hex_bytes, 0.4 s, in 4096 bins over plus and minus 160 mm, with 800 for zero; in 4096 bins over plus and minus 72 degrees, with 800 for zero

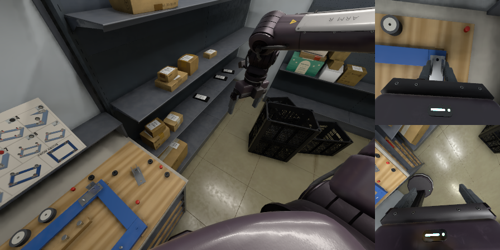R 232 376 444, 0 100 0, 94 0 34, 110. L -710 691 -94, -22 93 -31, -81 0 58, 31. Base. Camera 792, 0 74 68, 100 0 0

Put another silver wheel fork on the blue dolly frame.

8008008008008008000007DF7FB85D800800800FEB800800800
